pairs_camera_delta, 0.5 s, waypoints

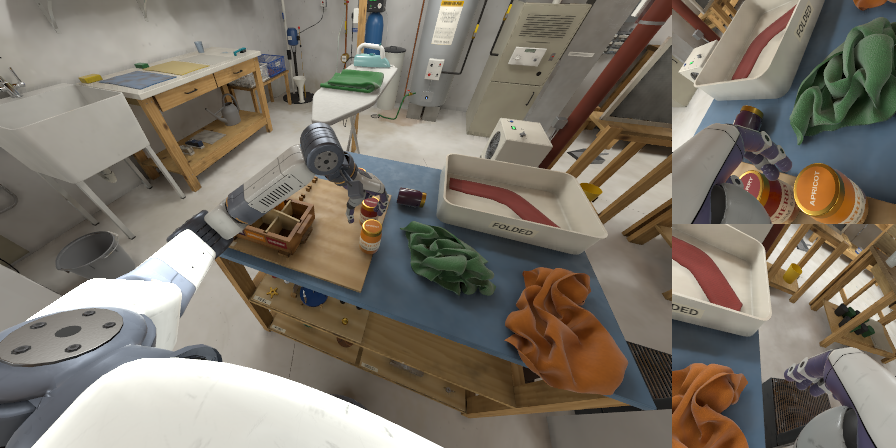R 518 85 329, 0 68 74, 76 -48 44, 96, tips 15 -12 123, 21 106 124, 4 106 125, -13 107 122, -28 104 102. L 74 -25 570, 0 67 74, -91 30 -28, 64, tips 15 -7 124, 23 -86 126, 7 -86 126, -10 -40 66, -22 -39 59. Camera 542, 0 -68 -74

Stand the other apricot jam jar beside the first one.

R: position x=+0 y=+0 z=+0 rotation rx=-0.1 ry=-0.1 rz=-0.1 | L: position x=+22 y=+13 z=+0 rotation rx=+0.1 ry=+0.1 rz=-0.2 thumb thumb_x=+0 thumb_y=+0 thumb_z=+0 index index_x=+0 index_y=+0 index_z=+0 middle middle_x=+0 middle_y=+0 middle_z=+0 ring ring_x=+0 ring_y=+0 ring_z=+0 little little_x=+0 little_y=-1 little_z=-1
